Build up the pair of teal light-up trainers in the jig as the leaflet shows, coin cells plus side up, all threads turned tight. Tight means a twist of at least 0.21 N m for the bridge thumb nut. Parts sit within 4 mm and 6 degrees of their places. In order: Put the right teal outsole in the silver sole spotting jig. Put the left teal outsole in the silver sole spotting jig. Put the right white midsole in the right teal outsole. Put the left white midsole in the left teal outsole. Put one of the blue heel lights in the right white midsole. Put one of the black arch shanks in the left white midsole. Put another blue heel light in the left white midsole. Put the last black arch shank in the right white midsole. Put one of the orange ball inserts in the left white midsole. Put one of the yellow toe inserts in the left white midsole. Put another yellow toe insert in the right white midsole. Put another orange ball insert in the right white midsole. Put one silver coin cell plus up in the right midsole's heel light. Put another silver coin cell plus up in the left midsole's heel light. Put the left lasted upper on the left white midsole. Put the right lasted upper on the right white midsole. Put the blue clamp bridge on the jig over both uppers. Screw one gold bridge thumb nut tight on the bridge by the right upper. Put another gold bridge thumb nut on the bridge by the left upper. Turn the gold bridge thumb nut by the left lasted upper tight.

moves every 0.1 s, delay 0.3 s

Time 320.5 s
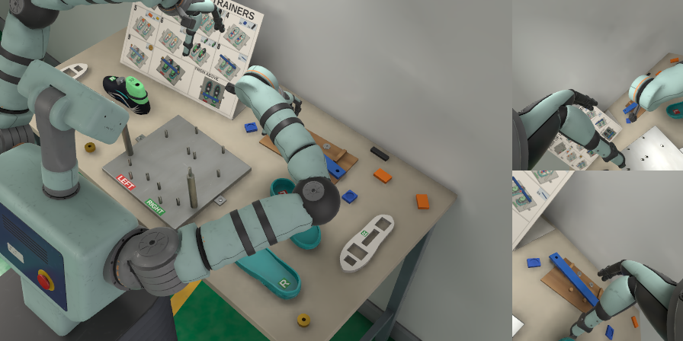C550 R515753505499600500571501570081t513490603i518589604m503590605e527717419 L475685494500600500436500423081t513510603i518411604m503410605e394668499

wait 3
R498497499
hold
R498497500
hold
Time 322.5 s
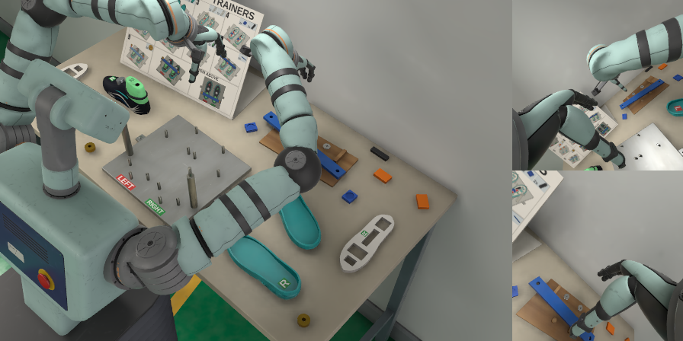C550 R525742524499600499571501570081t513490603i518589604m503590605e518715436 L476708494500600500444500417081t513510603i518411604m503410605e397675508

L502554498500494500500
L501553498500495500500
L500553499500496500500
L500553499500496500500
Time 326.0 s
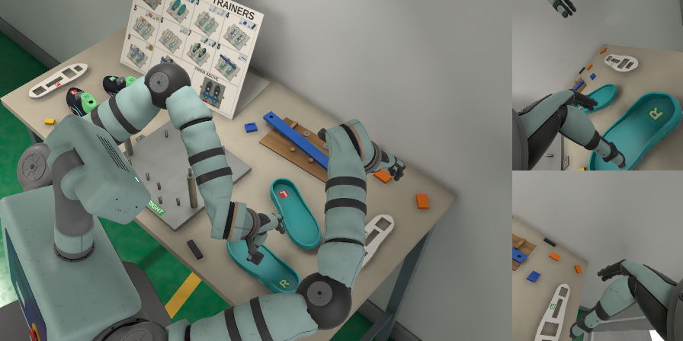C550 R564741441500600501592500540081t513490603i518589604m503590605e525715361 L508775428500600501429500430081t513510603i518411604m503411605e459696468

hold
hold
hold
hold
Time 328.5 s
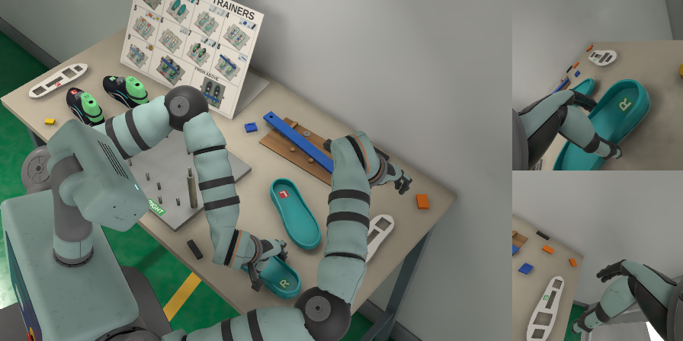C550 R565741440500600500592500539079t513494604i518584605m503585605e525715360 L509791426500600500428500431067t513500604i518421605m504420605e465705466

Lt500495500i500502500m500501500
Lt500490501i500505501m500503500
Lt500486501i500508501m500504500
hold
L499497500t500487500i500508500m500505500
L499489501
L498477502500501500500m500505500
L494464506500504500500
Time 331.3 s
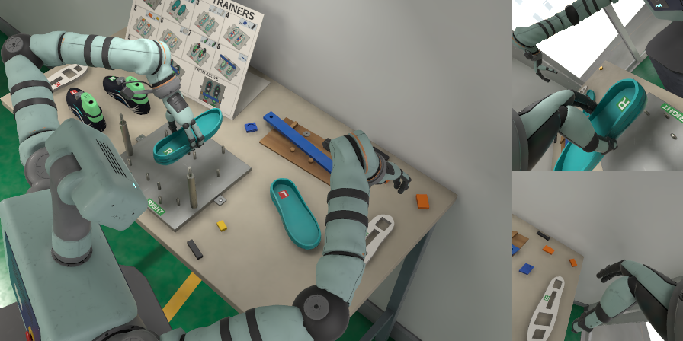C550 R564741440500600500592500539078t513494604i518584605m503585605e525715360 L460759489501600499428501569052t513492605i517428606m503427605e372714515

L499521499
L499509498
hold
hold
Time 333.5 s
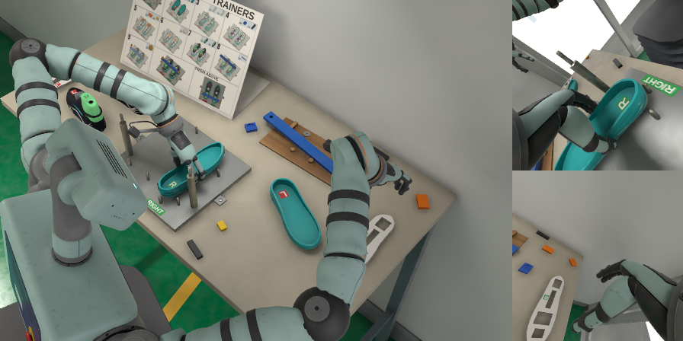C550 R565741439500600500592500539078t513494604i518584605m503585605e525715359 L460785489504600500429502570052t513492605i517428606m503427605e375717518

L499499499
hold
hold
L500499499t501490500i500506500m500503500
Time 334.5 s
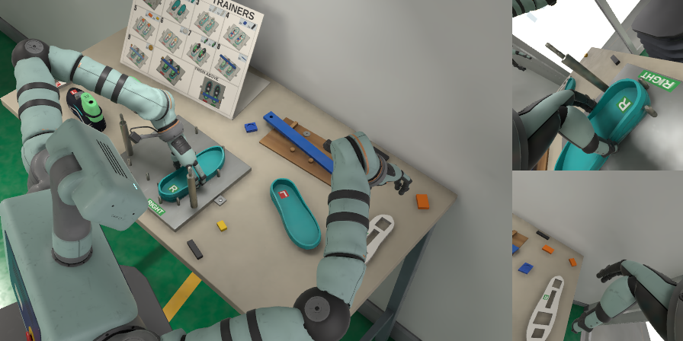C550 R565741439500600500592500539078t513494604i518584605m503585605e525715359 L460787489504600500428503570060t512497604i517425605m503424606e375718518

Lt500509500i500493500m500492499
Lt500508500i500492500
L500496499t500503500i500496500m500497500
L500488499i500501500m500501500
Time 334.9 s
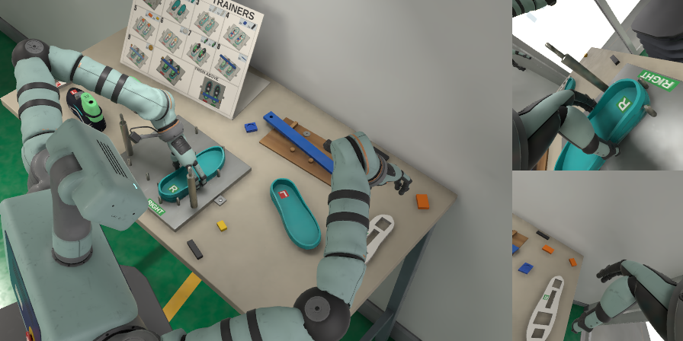C550 R565741439500600500592500539078t513494604i518584605m503585605e525715359 L459788489504600500428503570070t512502604i518420605m503419606e375718518

L500477498
L504464497500498500500t500499500
L511456495500495500500
L527465490500486501500e519495505
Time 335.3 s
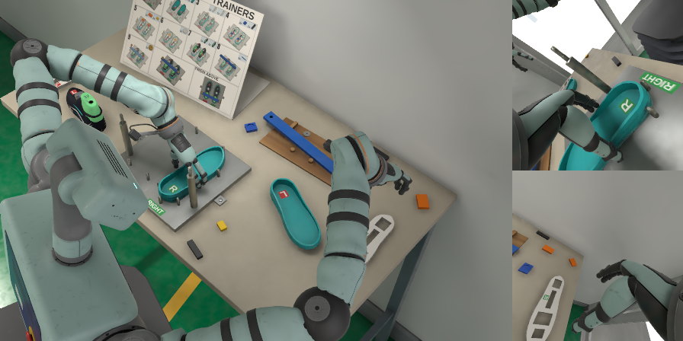C550 R565741439500600500592500539078t513494604i518584605m503585605e525715359 L460783489504600500428503570076t513505604i518417606m503417605e374717517

L543480485500477501500e539497510
L552495481500473501500e554497510
L555505479500471500500
L555509479500471500500
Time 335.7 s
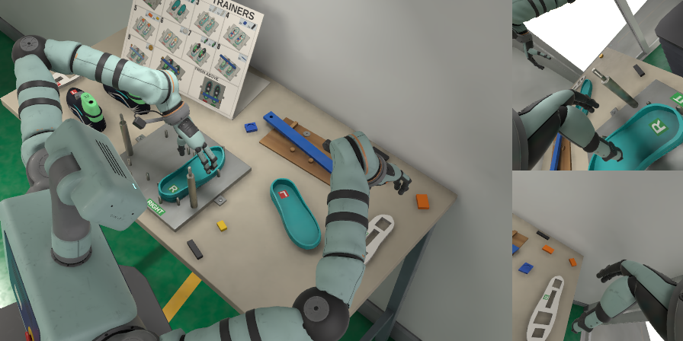C550 R565741439500600500592500539078t513494604i518584605m503585605e525715359 L471769486502600501415502553075t513504604i518417605m503417605e382715519

L555510479500471499500
L555510480500471499500
L554510480500471499500
L551510481500473499500
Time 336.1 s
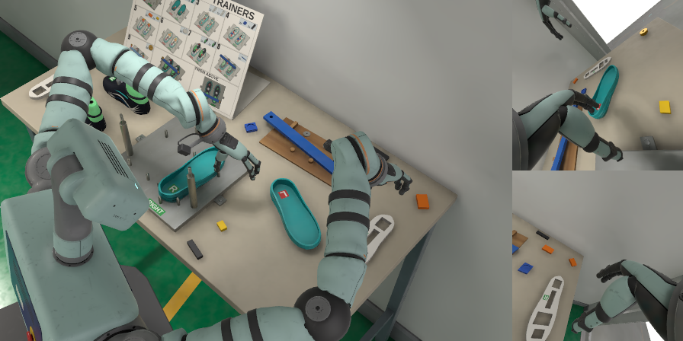C550 R565741439500600500592500539078t513494604i518584605m503585605e525715359 L496772477500600501401499512075t513504604i518417605m503417605e411713519

L545508483500476499500
L533506487500482498500
L520504492501489498500
L509502496501494499500
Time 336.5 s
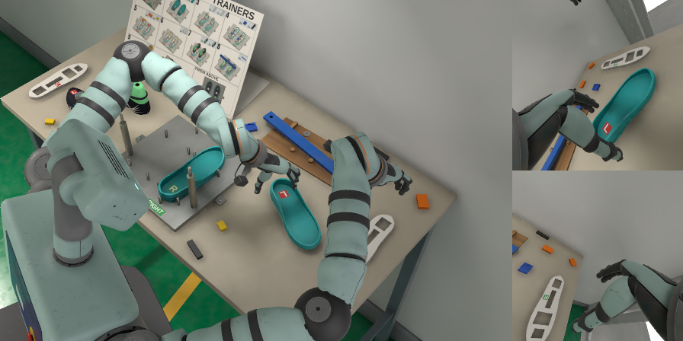C550 R565741439500600500592500539078t513494604i518584605m503585605e525715359 L518777470499600499404499471075t513504604i518417605m503417605e438714508

hold
hold
hold
hold
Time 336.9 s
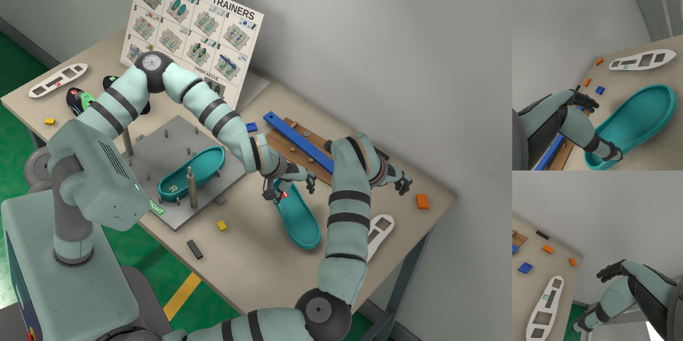C550 R565741439500600500592500539078t513494604i518584605m503585605e525715359 L524778468500600500408500461075t513504604i518417605m503417605e445714503

hold
hold
L498499500
hold
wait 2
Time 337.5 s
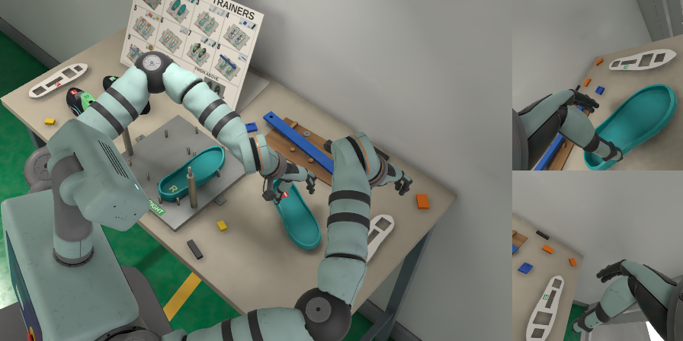C550 R565741439500600500592500539078t513494604i518584605m503585605e525715359 L524778468500600500408500461075t513504604i518417605m503417605e445715503

L499506499t500505499i500495499m500495500
L499515499
L499518499m500495500
L498519499
L498517499i500499500e504509499
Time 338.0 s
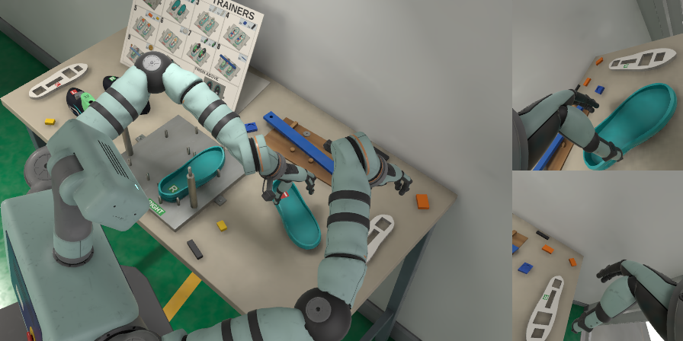C550 R565741439500600500592500539078t513494604i518584605m503585605e525715359 L524781468500600500408500461079t512506604i518415605m503415605e445717503

L499514499
L499507499
hold
L499499500
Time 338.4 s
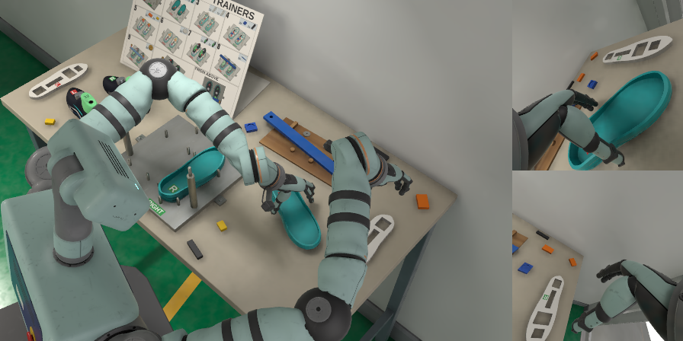C550 R565741439500600500592500539078t513494604i518584605m503585605e525715359 L524789467500600500408500461081t512509603i518412604m503411605e447720503

hold
R499498498500499500500 Lt500493501i500503501m500503500
R500501491500496500500 Lt500491501i500505501m500505500
R501505481500491500500 Lm500505500
R503510469500485500500 Lt500494500i500504500m500505500
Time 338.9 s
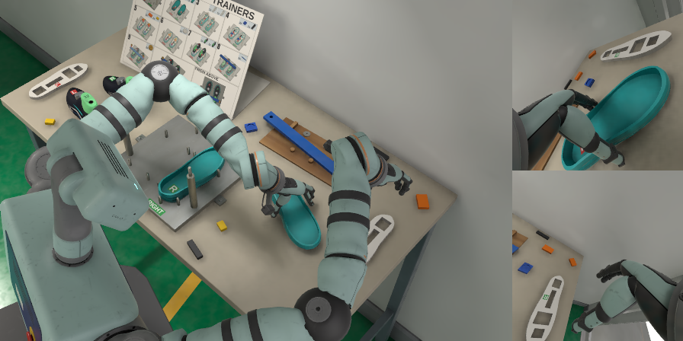C550 R565741439500600500592500539078t513494604i518584605m503585605e525715359 L524791467500600500408500461081t512509603i518412604m503411605e447721503

R505513459500480500500 Lt500495500i500504500m500505500
R507515453500477501500 Lt500495500i500504500m500505500
R507517449500475501500 Lt500498500i500504500m500505500
R507518448500474501500 Li500499500m500505500
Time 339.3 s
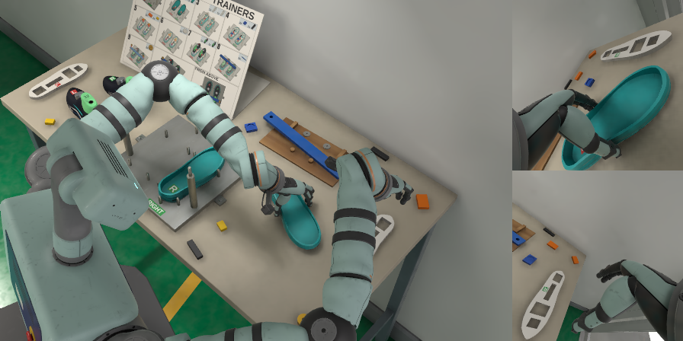C550 R566745429500600500584500555078t513494604i518584605m503585605e528720343 L524791467500600500408500461069t513499604i518418606m503417605e447721503

R507518448500474501500 Lt500495500i500501500m500501500
R507517449500474500500 Lt500489500i500504500m500501500
R507517449500474500500 Lt500484500i500508501m500502500
R507518449499474501500 Lm500504500
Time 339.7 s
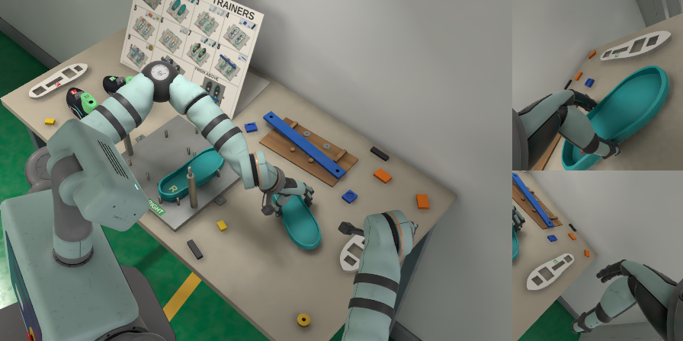C550 R570753407500600500557500582078t513494604i518584605m503585605e525729321 L524791467500600500408500461065t513499604i518420605m503422605e447721503

R507518448499474501500 Lt501486500i500509501m500506500
R507518448500474501500 Lt501488500
R506518451500475501500 L498497501m500506500
R505522459499479500500 L498489501
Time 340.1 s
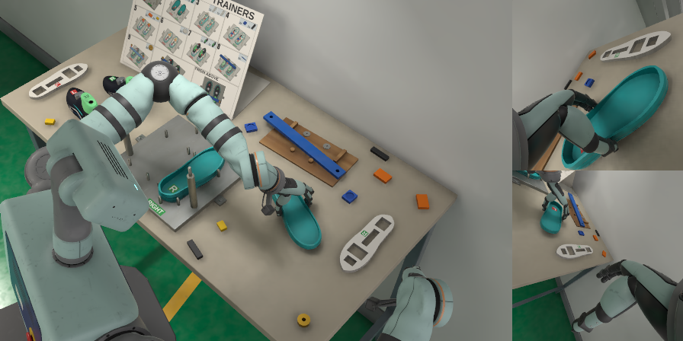C550 R573761384501600500520500598078t513494604i518584605m503585605e520734309 L524791467500600500408500461060t512493605i518421606m503421605e447721503

R504525468499483500500 L499479501500498500500
R501522482499490501500 L498471505500490500500
R499516493 L496466511500482500500
R498508498 L495467515500475500500
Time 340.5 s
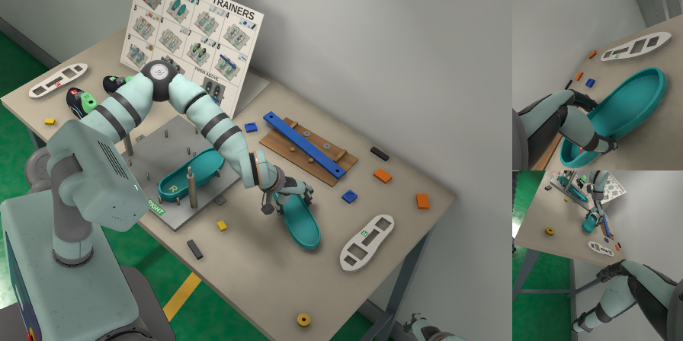C550 R576771364501600500486500599078t513494604i518584605m503585605e519739307 L524788467500600500408500460056t513492605i518423606m503423605e446719503

L494471517500470500500t500489499i500507500m500505500
L494473518500468500500
L494473517500468500500
L495473517500469501500
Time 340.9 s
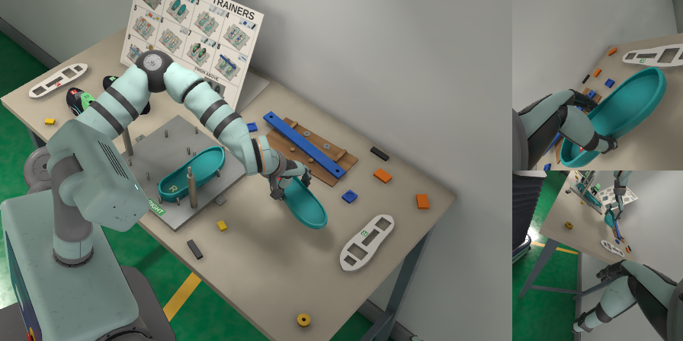C550 R577777360500600500480500598078t513494604i518584605m503585605e519741307 L523775472500600500424500435055t513491605i518424606m503424605e446708499

L495473518501468501500
L494472518501468500500
L494474517501469500500
L495481516501471500500t501489498i499508500m500505499
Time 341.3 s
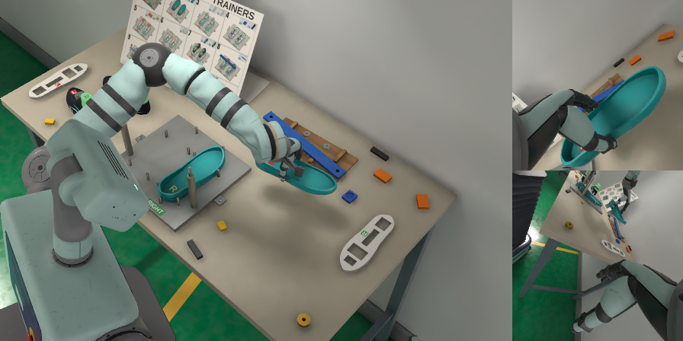C550 R577777361500600499480501598078t513494604i518584605m503585605e519741307 L521764480500600499464499407054t513491605i518424606m503425605e448699492

L496490514501475500500
L497502509500484500500
L497511504500494500500
L497508502
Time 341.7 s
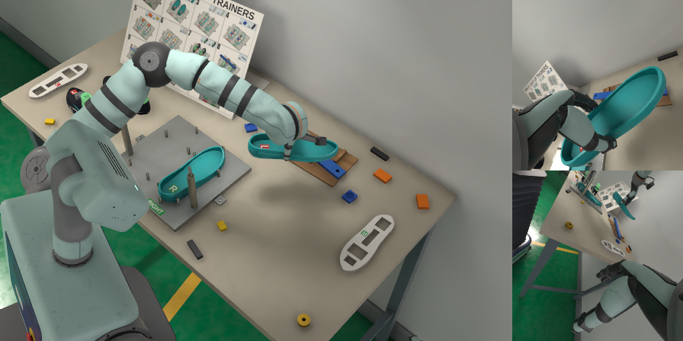C550 R577777361500600499480501598078t513494604i518584605m503585605e519741307 L519755487500600500508500400053t513490605i517425606m503425605e450694484

L498501501501500500500
R498498500
L498498500500500500500
hold
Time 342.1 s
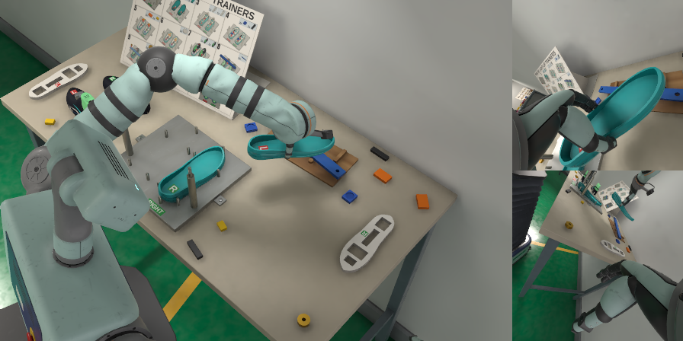C550 R577777361500600499480501598078t513494604i518584605m503585605e519741307 L519758489500600500518500402052t513490604i517425606m503426605e452696483

hold
R498498502 Lt499489499i500507500
L498499501
R498497501
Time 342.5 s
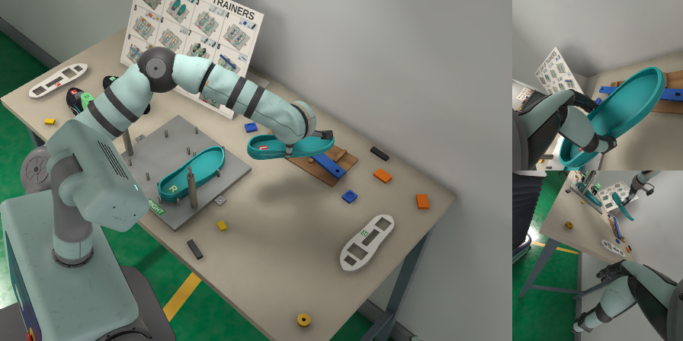C550 R577777361500600499480500598078t513494604i518584605m503585605e519741307 L518758489500600500518500402052t513490604i517425606m503426605e452696483

hold
R498498501
hold
B500499502
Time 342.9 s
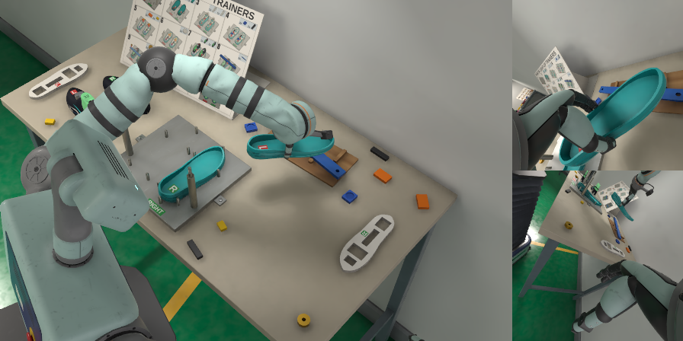C550 R577777361500600499480500598078t513494604i518584605m503585605e519741307 L518758489500600500518500402052t512490604i517426606m503426605e452696484

B498497510
B495495522
B493492534
L497497500 B491488546
B490486557
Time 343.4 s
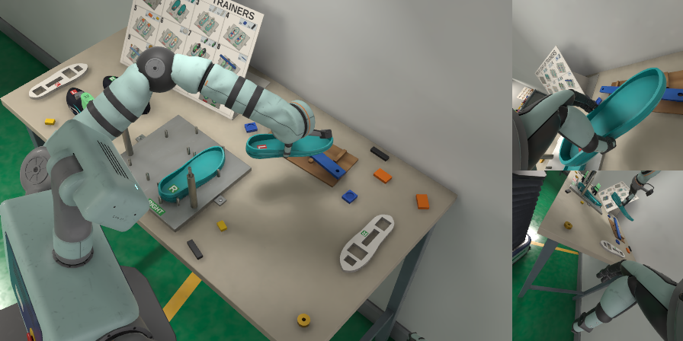C550 R577778364500600499478500598078t513494604i518584605m503585605e521741310 L516759491499600500520500402052t512490604i517426606m503426605e448696483

Lt502489499 B488484564
B487482569
B487482573
R498498499 B487482574
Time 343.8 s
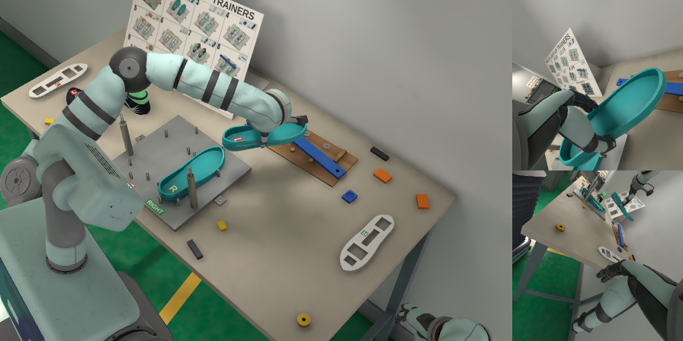C550 R577777384500600500464500593078t513494604i518584605m503585605e531741323 L497758500500600500535500406052t512490604i517426606m503426605e430696482

B487482572
B488483568
B489484561
B490487552
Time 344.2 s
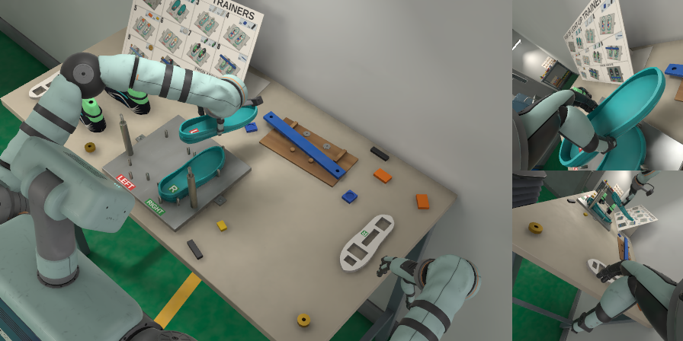C550 R572777413500600499444501583078t513494604i518584605m503585605e541741343 L468758508500600500555500417052t513490604i517426606m503426605e407696476

B492490542
B494492530
B496495518
R499498499501499500500
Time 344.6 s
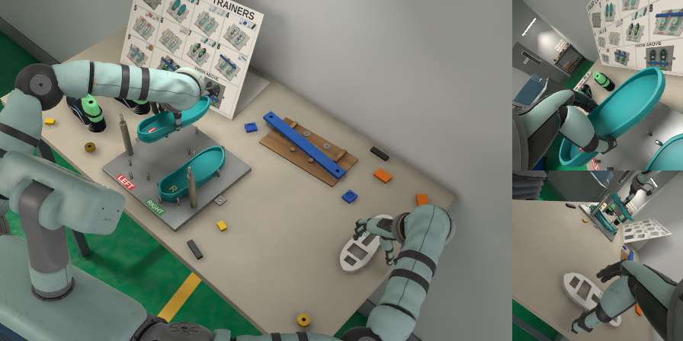C550 R564777434500600499430500571078t513494604i518584605m503585605e545741359 L445758510500600500569500428052t513490604i517426606m503426605e391696468

Lt499489499
hold
hold
R498498499
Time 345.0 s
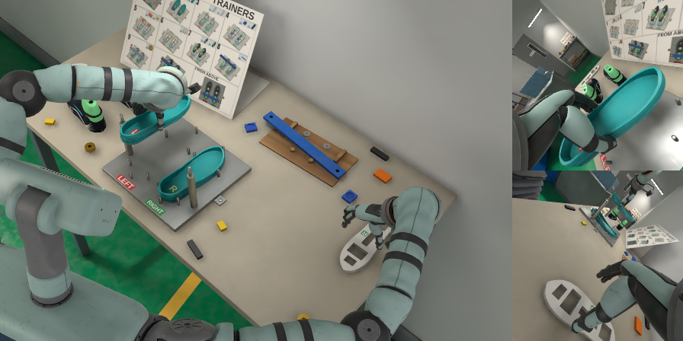C550 R561777439500600500426500567078t513494604i518584605m503585605e546741362 L439758509500600500572500431052t513490604i517426606m503426605e388696466

hold
hold
hold
R500504498 L500509499
R502508497500501500500 L501521499
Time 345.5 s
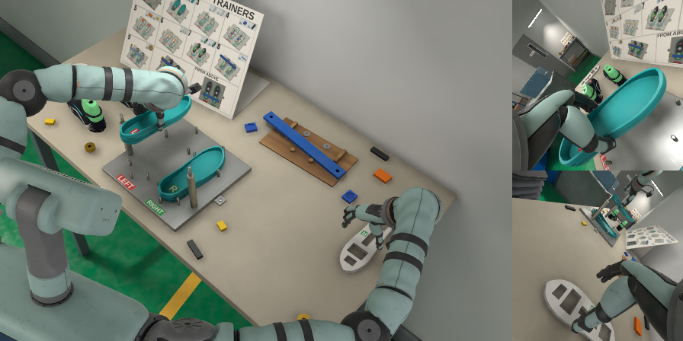C550 R561777439500600500426500567078t513494604i518584605m503585605e546741362 L439758509500600500572500431052t512490604i517426606m503426605e388696466

R501505498 L502532499
L501538500t502489499
L499532500500501499500
L498521499
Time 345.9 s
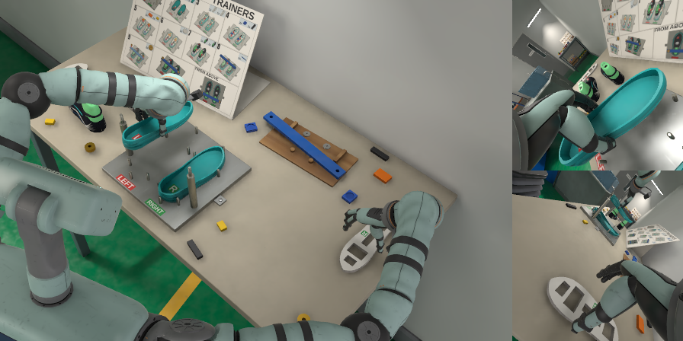C550 R562780439500600500427500568078t513494604i518584605m503585605e546743361 L440767509499600500572500431052t512490604i517426606m503426605e390700467

L498509499
hold
L499498499
hold
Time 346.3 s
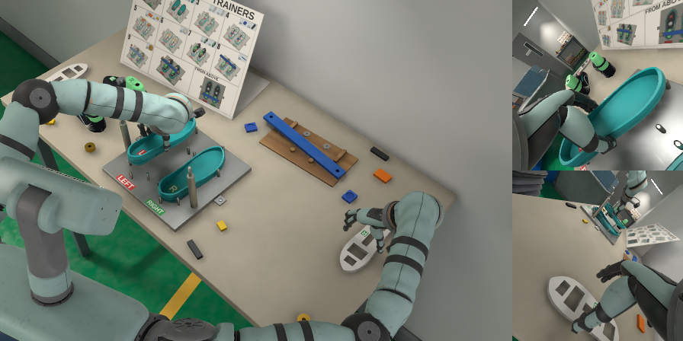C550 R562780439500600500427500568078t513494604i518584605m503585605e546743361 L440778510500600500572500430052t513490604i517426606m503426605e391705470

R499500500 L498499499501500500500
R499507500 L498499498503500500500
R499514499 L498499497504500500500
R500518498 L498503496503500500500
R500520498 L498506497502500500500
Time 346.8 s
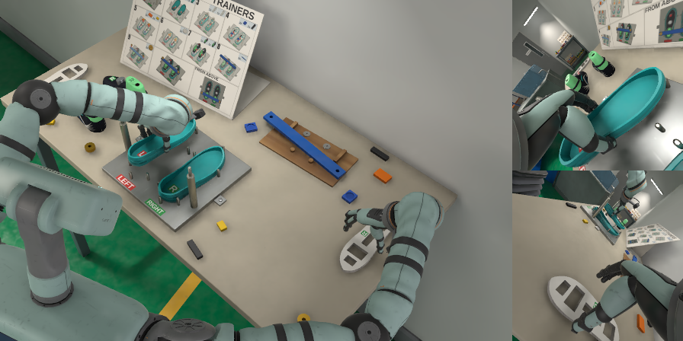C550 R562781439500600500427500568078t513494604i518584605m503585605e546744362 L440779509500600501572501430052t513490604i517426606m503426605e391705469

R499518499 L499509499
R498513500 L499510499
R498505500 L499510499
R498500499 L498509499
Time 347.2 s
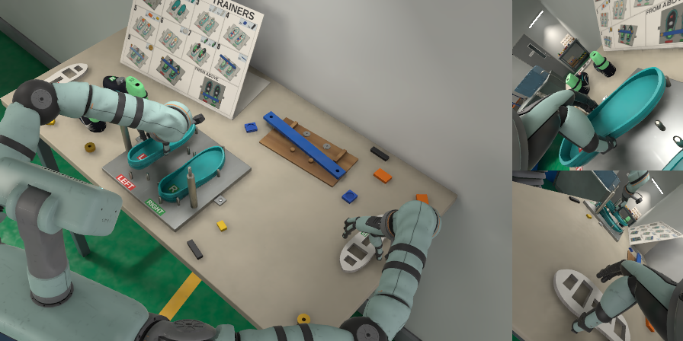C550 R562790439500600500427500568078t513494604i518584605m503585605e545748361 L440781508500600505572504430052t513490604i517426606m503426605e392706469

L498507499t500489499
L498505499
L499502500
L499500500
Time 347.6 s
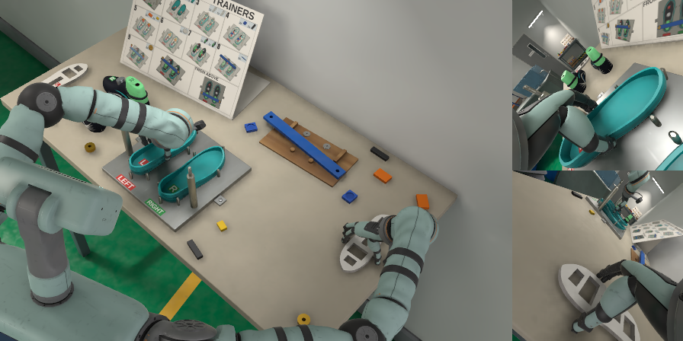C550 R562793439500600500427500568078t513494604i518584605m503585605e545749361 L440786508500600505572504430053t513491604i517425605m503425605e393709470

hold
hold
Lt500493500i500504500m500503500
Lt500499500i500501500m500501500
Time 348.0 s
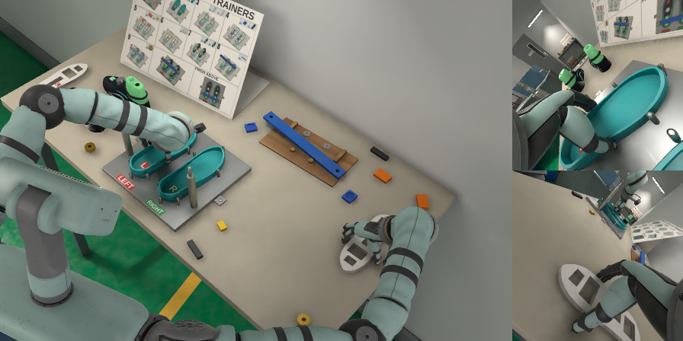C550 R562793439500600500427500568078t513494604i518584605m503585605e545749361 L440787509500600505572504430058t512494604i517423605m503423605e393709470

Lt500499500i500499500m500499500
Lt501500500
Lt500501500i500499500m500499500
Lt500501500i500499500m500498500
Lt500509500i500493500m500493500
Lt500510500i500493500m500492500
Lm500494500
L498497499t500502500i500501500m501500500
L498492499t500499500i500504500m500503500
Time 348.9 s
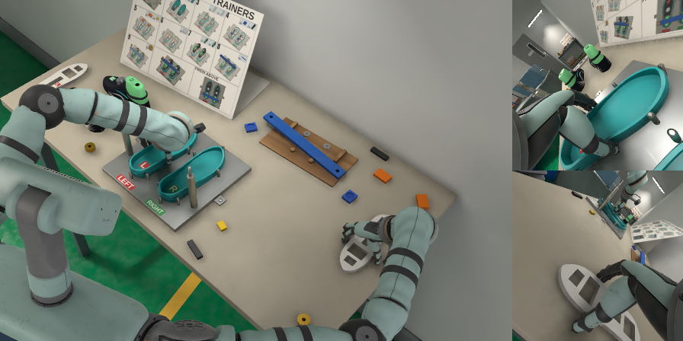C550 R562793439500600500427500568078t513494604i518584605m503585605e545749362 L440787509500600505572503430072t512501604i517416605m503417605e393709470

L499485499
L499478499t500499500m500502500
L498474499
L498477499
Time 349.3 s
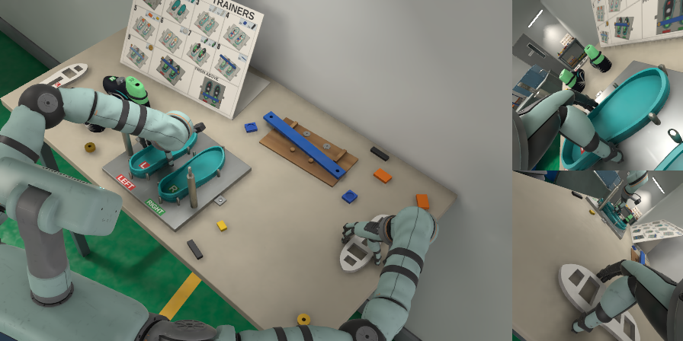C550 R562793439500600500427500568078t513494604i518584605m503585605e545749361 L440785509500600505572504430077t512505604i517417605m503415605e393707470

L499484499
L499491500
hold
hold
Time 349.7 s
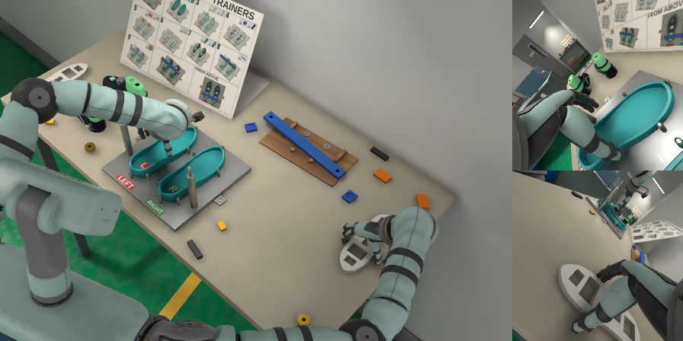C550 R562793439500600500427500568078t513494604i518584605m503585605e545749361 L440776508500600505572504430076t512505604i517417605m503417605e391702468

hold
Rt500506500i500495500m500495500 L499489499t500493500i500507500m500506500
L499477499t500488500i500513500m500512500
Rt500506500i500495500m500495500 L498464499t500487500i500513500m500513500
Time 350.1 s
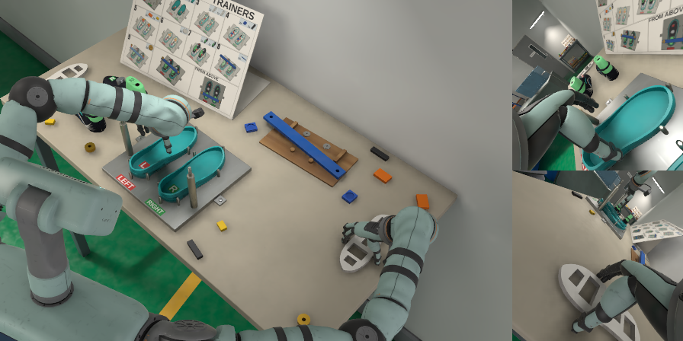C550 R562793439500600500427500568078t513494604i518584605m503585605e545749362 L440775509500600505572504430076t512505604i517417605m503417605e391702468

Rt500506500i500495500m500495500 L496454498501501500500t500488500i500513500m500512500
Rt500506500i500495500m500495500 L488449498500504500500t500487500i500513500m500512500
Rt500506500i500495500m500495500 L477452497499508500500t500488500i500512500m500512500
Rt500501500i500501500m500499500 L460471496499513500500t500489500i500505500m500511500e449487502
